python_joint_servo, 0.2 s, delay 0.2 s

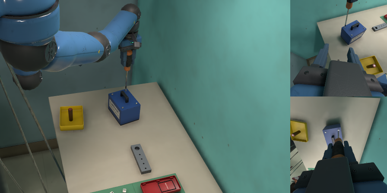R joints -51 55 38 0 -93 -51, 481 280 250, 0 0 -100, 98 20 0, 30. L joints 76 -12 113 58 -107 -94, 313 403 211, 74 -37 -56, -51 -86 -10, 55. Torso joints 808. Base. Camera 65 -897 1076, 31 71 -63, 94 -34 9
right.servo_j([-0.890, 0.961, 0.659, -0.002, -1.621, -0.882])
right.gripper.move(0.030)
left.servo_j([1.325, -0.210, 1.979, 1.007, -1.863, -1.647])
left.gripper.move(0.055)
torso.move(0.808)
base.move(0.000, 0.000, 0.000)

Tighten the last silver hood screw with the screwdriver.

right.servo_j([-0.891, 0.965, 0.639, -0.003, -1.605, -1.825])
right.gripper.move(0.000)
